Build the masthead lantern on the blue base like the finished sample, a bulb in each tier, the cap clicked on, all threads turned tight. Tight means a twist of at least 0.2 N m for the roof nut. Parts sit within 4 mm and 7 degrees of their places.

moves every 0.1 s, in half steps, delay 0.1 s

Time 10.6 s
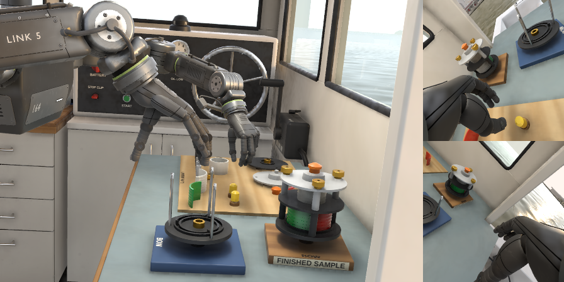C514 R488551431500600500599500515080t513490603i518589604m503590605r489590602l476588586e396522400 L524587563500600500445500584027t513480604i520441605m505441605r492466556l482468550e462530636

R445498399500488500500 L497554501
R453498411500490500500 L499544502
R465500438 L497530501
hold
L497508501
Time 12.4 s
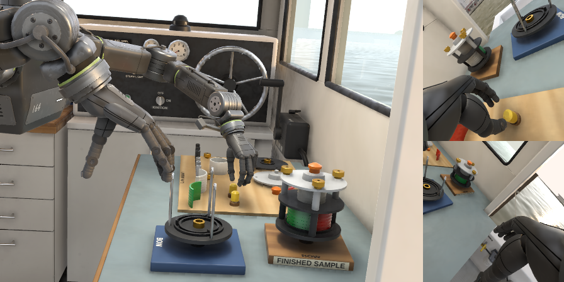C514 R477551410500600500597500523080t513490603i518589604m503590605r489590602l476588586e384530401 L524599563500600500445500584029t513481604i520440605m505440605r492466556l482468550e463535635

L496544500
L498544499t500497500i500502500m500502500
L497542501t500495500i500505500m500505500e506512490
Re502506501 L497536501
L497526501t500496500i500505500m500505500
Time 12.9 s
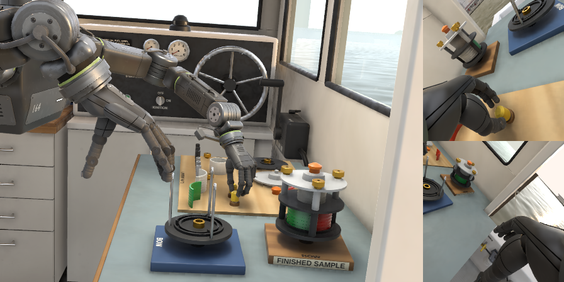C514 R477551410500600500597500523080t513490603i518589604m503590605r489590602l476588586e384530401 L524607563500600500445500583023t513478604i520443605m505443605r492466556l482468550e463538634

Lt500496500i500505500m500505500
Li500505500m500505500
Lt500501500i500505500m500505500
Lt500497499i500501499m500501499
Lt501492498i500502499m500502499r500500498l500499499
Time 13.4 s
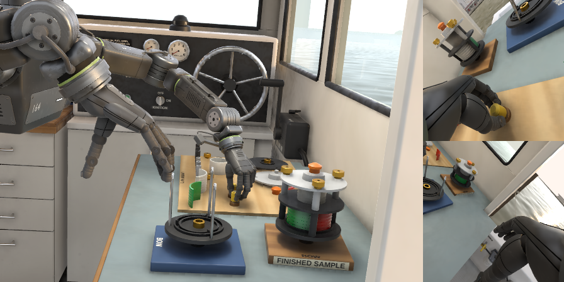C514 R477551410500600500597500523080t513490603i518589604m503590605r489590602l476588586e384530401 L524609563500600500445500584016t512478605i520448606m505449606r492466556l482468550e464539633

Lt501486496i499503498m500502498l501500498
Lt501488497i499504499r500500497
L497496501m500504498l501500498
L497474501i499505499r500500498l501500498
L497448497i499506498m500505498r500500498l500500498
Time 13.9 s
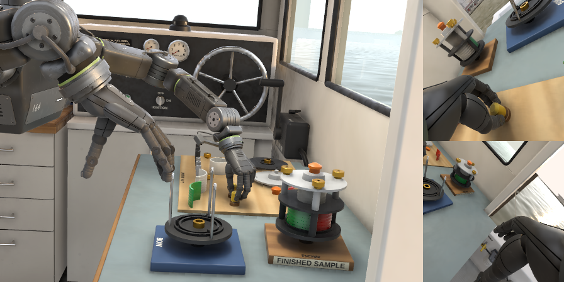C514 R477551410500600500597500523080t513490603i518589604m503590605r489590602l476588586e384530401 L524609563500600500445500584015t513475604i520447605m505448605r492466553l483467548e464539633

L492416484500502500500r500500498l500500498
L487394464500506500500
L479384441500510500500r500500498l500500498
L473386424500510500500e524458480
L470392407500512500500e534456466
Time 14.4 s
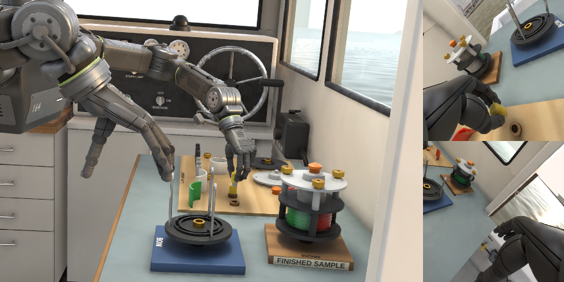C514 R477551410500600500597500523080t513490603i518589604m503590605r489590602l476588586e384530401 L522593557500600500447500585015t513475604i520447605m506448605r492467550l482467545e464534634

L466400399499512502500r500499498l500499499e541458454
L463408391499514502500e544458447
L460414388497514501500
L460420383498514499500
L459424381498514499500
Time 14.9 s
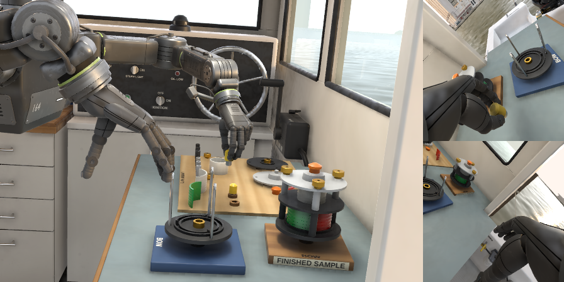C514 R477551410500600500597500523080t513490603i518589604m503590605r489590602l476588586e384530401 L515573535500600500455500589015t513475604i520447605m506448605r492466548l482466544e473525623

L458432376500512500500r499499499l500499499
L457438374500512500500e544466406
Re503498499 L454448370500512500500e541468398
L454458370498512499500e536468389
L455480375498512499500
